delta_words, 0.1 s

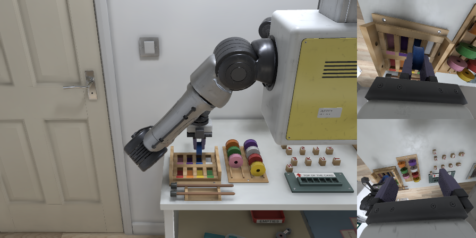R 337 496 1272, 0 100 0, 100 0 -1, 94. L 71 732 1106, 0 100 0, 100 0 -1, 20. Base. Camera 824, -1 49 87, 100 1 0

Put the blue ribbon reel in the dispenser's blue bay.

R right 0 L down 5 away 1 close 8 B500500500
